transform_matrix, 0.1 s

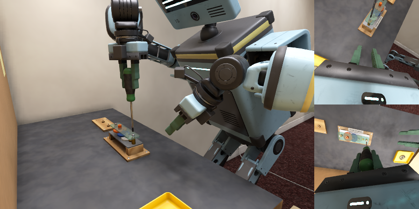R 485 78 235, -2 -1 -100, -55 84 0, 29. L 409 209 126, 32 -58 -75, -87 -49 1, 30. Base. Camera 658 641 322, -41 -88 -25, -91 42 -2
right matrix: -0.836 -0.548 -0.017 0.485 -0.548 0.836 -0.007 0.078 0.018 0.004 -1.000 0.235; gripper: 0.029
left matrix: 0.368 -0.872 0.321 0.409 -0.650 -0.489 -0.582 0.209 0.664 0.005 -0.747 0.126; gripper: 0.030
base: 0.000 0.000 0.000

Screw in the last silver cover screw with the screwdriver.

right matrix: -0.837 -0.547 -0.018 0.486 -0.547 0.837 -0.007 0.077 0.019 0.004 -1.000 0.230; gripper: 0.001
left matrix: 0.368 -0.872 0.321 0.409 -0.650 -0.489 -0.582 0.210 0.664 0.005 -0.747 0.126
